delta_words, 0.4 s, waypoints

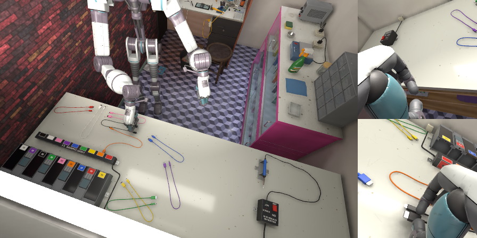R -248 1071 555, 10 99 -3, -36 0 -93, 2, tips 24 41 133, 27 72 135, 9 55 80. L 179 901 657, 1 100 0, -31 1 95, 2, tips 24 -42 133, 27 -75 135, 9 -54 93. Base. Camera 1102, 4 86 50, 100 -5 0

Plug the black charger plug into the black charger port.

R left 12 up 49 away 3 tipaway 0 close 2t501512495i502489494m500501499 L away 1 tipaway 0 open 1t500500500i500501500m500500501 B500500500
